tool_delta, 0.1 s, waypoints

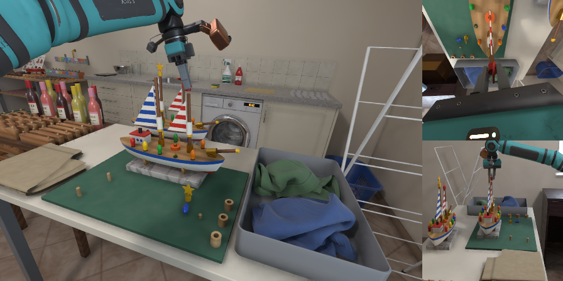R -70 96 655, 29 96 -3, 8 1 100, 18. Base. Camera 443, 2 40 92, 100 -5 0

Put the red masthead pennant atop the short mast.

R502500508500500500482 B500500500
